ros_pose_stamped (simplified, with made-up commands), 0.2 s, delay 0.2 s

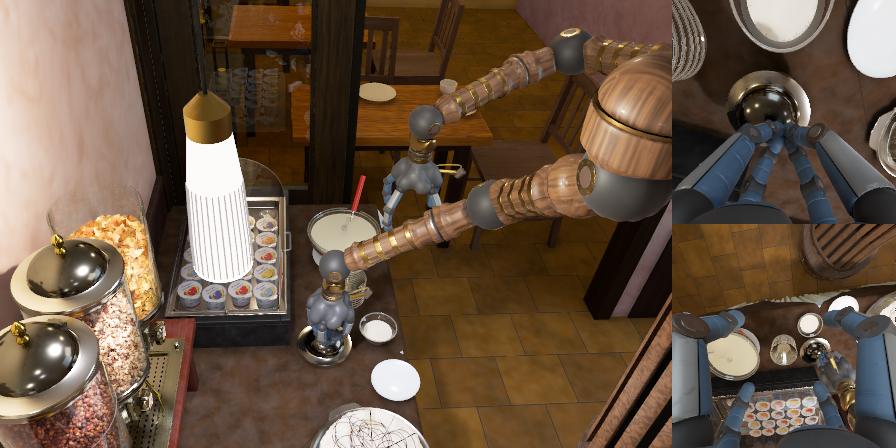R 632 23 386, 0 0 -100, -2 100 0, 149, tips 0 -85 179, 84 0 179, 0 84 179, -84 0 179. L 631 303 77, 3 2 -100, -88 -47 -4, 3, tips 0 10 180, 11 -1 180, 0 -12 180, -11 -1 181. Camera -150 1010 1372, 57 -52 -64, -65 -76 4
right_pose: {position: {x: 0.6317, y: 0.0230, z: 0.3865}, orientation: {x: 0.008, y: -1.000, z: -0.002, w: 0.002}}
right_gripper: {position: 0.1488}
right_thumb: {thumb_x: 0.0000, thumb_y: -0.0845, thumb_z: 0.1788}
right_index: {index_x: 0.0838, index_y: 0.0000, index_z: 0.1792}
right_middle: {middle_x: 0.0001, middle_y: 0.0838, middle_z: 0.1792}
right_ring: {ring_x: -0.0844, ring_y: 0.0000, ring_z: 0.1792}
left_pose: {position: {x: 0.6315, y: 0.3033, z: 0.0769}, orientation: {x: -0.858, y: 0.513, z: -0.007, w: 0.017}}
left_gripper: {position: 0.0025}
left_thumb: {thumb_x: 0.0000, thumb_y: 0.0102, thumb_z: 0.1800}
left_index: {index_x: 0.0113, index_y: -0.0005, index_z: 0.1804}
left_middle: {middle_x: 0.0002, middle_y: -0.0120, middle_z: 0.1804}
left_ring: {ring_x: -0.0107, ring_y: -0.0008, ring_z: 0.1808}

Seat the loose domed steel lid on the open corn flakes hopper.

right_pose: {position: {x: 0.6316, y: 0.0230, z: 0.3865}, orientation: {x: 0.008, y: -1.000, z: -0.002, w: 0.002}}
right_thumb: {thumb_x: 0.0000, thumb_y: -0.0844, thumb_z: 0.1788}
right_index: {index_x: 0.0842, index_y: 0.0000, index_z: 0.1792}
right_middle: {middle_x: 0.0000, middle_y: 0.0842, middle_z: 0.1792}
right_ring: {ring_x: -0.0847, ring_y: 0.0000, ring_z: 0.1792}
left_pose: {position: {x: 0.6315, y: 0.3037, z: 0.0982}, orientation: {x: -0.858, y: 0.513, z: -0.007, w: 0.017}}
left_gripper: {position: 0.0000}
left_thumb: {thumb_x: 0.0000, thumb_y: 0.0037, thumb_z: 0.1771}
left_index: {index_x: 0.0032, index_y: -0.0016, index_z: 0.1767}
left_middle: {middle_x: 0.0012, middle_y: -0.0050, middle_z: 0.1764}
left_ring: {ring_x: -0.0027, ring_y: -0.0018, ring_z: 0.1768}
